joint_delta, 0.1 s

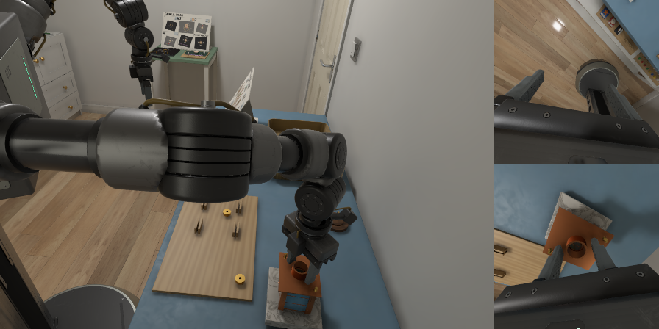R joints 100 36 -124 67 -66 18 -67, 612 -420 127, 0 0 -100, 17 -99 0, 50. L joints -38 140 22 129 -46 13 161, 413 364 232, 0 0 -100, 0 -100 0, 110. Torso joints 765. Base. Camera 307 -737 667, 36 74 -56, 92 -40 7

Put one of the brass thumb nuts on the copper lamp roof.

R536505493530484509510500 L499499499501500498500500 T501 B500500500
